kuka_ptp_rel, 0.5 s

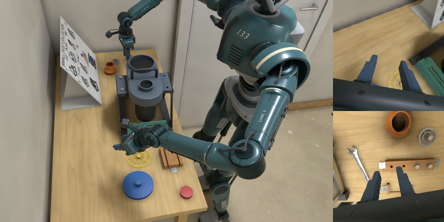R joints 83 65 -114 78 -87 60 3, 450 -467 122, -1 0 -100, 17 -98 0, 32. L joints 70 52 -95 97 -113 25 9, 550 153 186, 51 -51 -69, -71 -71 0, 45. Torso joints 491. Base. Camera 598 860 1084, -20 -67 -72, -97 22 6

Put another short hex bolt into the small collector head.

R: PTP_REL {A1 -8.50, A2 1.41, A3 2.40, A4 -13.84, A5 8.08, A6 -4.89, A7 -33.46}
